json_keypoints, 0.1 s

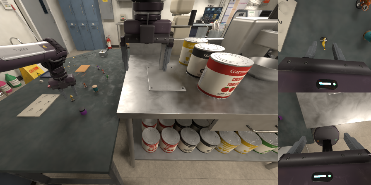R 443 1 301, 0 0 -100, 0 -100 0, 110. L 580 440 44, 0 0 -100, 52 -85 0, 45. Base. Camera 141 6 440, 77 4 -63, 5 -100 0
{"right": {"points": [443.5, 1.6, 421.0, 443.2, 66.4, 300.9, 443.2, -63.6, 301.1]}, "left": {"points": [580.2, 440.1, 164.1, 596.9, 412.0, 44.2, 563.2, 467.4, 44.1]}, "base": [0.0, 0.0, 0.000]}

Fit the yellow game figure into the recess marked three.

{"right": {"points": [443.3, 2.7, 421.1, 442.9, 67.5, 301.0, 443.0, -62.5, 301.3]}, "left": {"points": [580.6, 441.3, 141.9, 596.6, 418.8, 21.7, 564.1, 464.7, 22.0]}, "base": [-0.1, 0.1, 0.000]}
